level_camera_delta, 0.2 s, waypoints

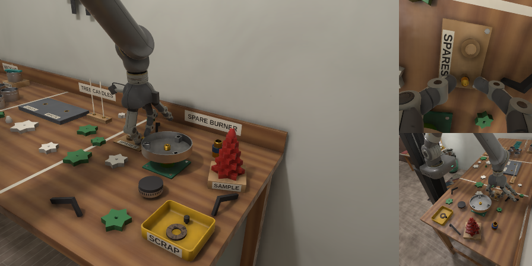R -161 403 813, 3 100 6, 40 -6 92, 26, tips 0 -26 176, 30 124 157, 0 23 178, -30 124 157. Camera 1239, 2 43 90, 100 -5 0

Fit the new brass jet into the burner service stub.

R501502500500500501501t500501500i500500500r500501500
